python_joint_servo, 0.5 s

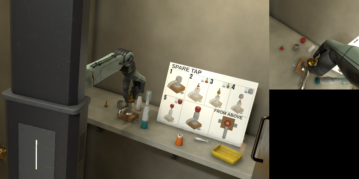R joints 21 -12 113 1 -64 -1, 478 -127 115, 0 0 -100, 94 -34 0, 23, tips 20 27 148, 20 86 150, 8 53 89, -13 48 79. Torso joints 828. Camera -1039 -495 758, 91 21 -36, 27 -96 11
arm.servo_j([0.363, -0.207, 1.970, 0.015, -1.120, -0.021])
arm.gripper.move(0.023)
arm.move_thumb(0.020, 0.027, 0.148)
arm.move_index(0.020, 0.086, 0.150)
arm.move_middle(0.008, 0.053, 0.089)
arm.move_ring(-0.013, 0.048, 0.079)
torso.move(0.828)

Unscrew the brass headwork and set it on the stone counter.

arm.servo_j([0.149, -0.179, 1.943, -0.430, -1.274, 0.745])
arm.gripper.move(0.022)
arm.move_index(0.020, 0.084, 0.150)
arm.move_middle(0.008, 0.052, 0.089)
arm.move_ring(-0.014, 0.049, 0.079)
